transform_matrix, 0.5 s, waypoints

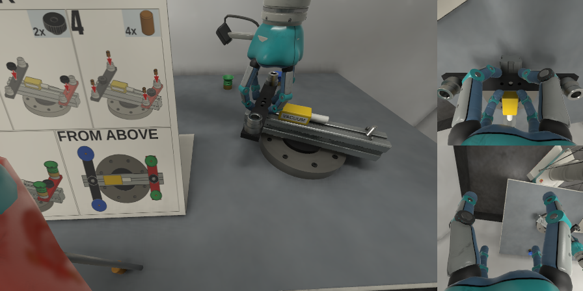R 492 -309 360, 0 0 -100, 0 100 0, 126, tips 0 -73 123, 72 0 123, 0 72 123, -72 0 123. L 429 129 94, 0 0 -100, 54 84 0, 38, tips 0 27 122, 28 0 123, 0 -25 122, -25 0 123. Base. Head 34 46. Camera 144 45 259, 58 39 -72, 56 -83 0
right matrix: -1.000 0.000 -0.002 0.492 0.000 1.000 0.000 -0.309 0.002 0.000 -1.000 0.360; gripper: 0.126; thumb: 0.000 -0.073 0.123; index: 0.072 0.000 0.123; middle: 0.000 0.072 0.123; ring: -0.072 0.000 0.123
left matrix: -0.840 0.542 0.003 0.429 0.542 0.840 -0.003 0.129 -0.004 -0.001 -1.000 0.094; gripper: 0.038; thumb: 0.000 0.027 0.122; index: 0.028 0.000 0.123; middle: 0.000 -0.025 0.122; ring: -0.025 0.000 0.123
base: 0.000 0.000 0.000
head: 0.594 0.796

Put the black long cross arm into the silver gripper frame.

right matrix: -1.000 0.000 -0.001 0.492 0.000 1.000 0.000 -0.309 0.001 0.000 -1.000 0.360
left matrix: -0.840 0.543 0.003 0.429 0.543 0.840 -0.003 0.130 -0.004 0.000 -1.000 0.083; gripper: 0.024; thumb: -0.001 0.006 0.112; index: 0.000 0.003 0.109; middle: -0.004 0.004 0.106; ring: 0.006 0.003 0.105
head: 0.593 0.796
